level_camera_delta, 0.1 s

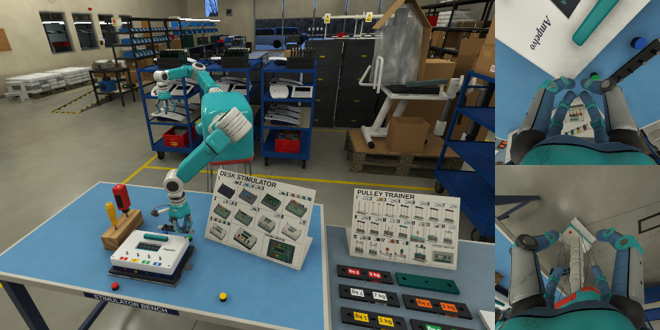R -535 478 1739, 1 100 0, 99 -1 15, 72, tips 0 -43 123, 43 0 123, 0 43 123, -43 0 123. L -270 697 835, 0 100 1, -96 -1 28, 16, tips 0 15 123, 14 0 123, 0 -14 123, -14 0 123. Base. Camera 800, -1 45 89, 100 2 0

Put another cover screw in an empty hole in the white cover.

R500500500500500500499t500500499i500500499m500501500r500500500 L473497538500534500501t500500500i502500500m500499500r499500500 B500500500
